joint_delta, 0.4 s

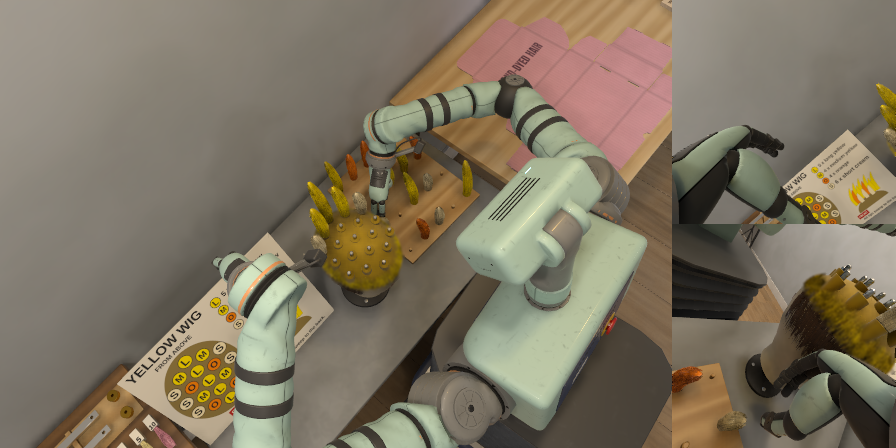R joints 69 50 -51 100 131 -90 -27, 458 -84 161, -1 0 -100, -34 94 0, 28, tips 13 19 104, 20 60 106, 6 59 105. L joints 131 92 -66 108 146 -124 92, 419 275 540, 0 0 -100, -100 0 0, 81, tips 13 10 103, 18 -89 104, 3 -90 105. Torso joints 190. Base. Camera 93 340 1302, 34 -26 -91, -78 -61 -12

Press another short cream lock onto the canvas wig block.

R491486495481484503483499t500500500i500500500m500500500 B500500500
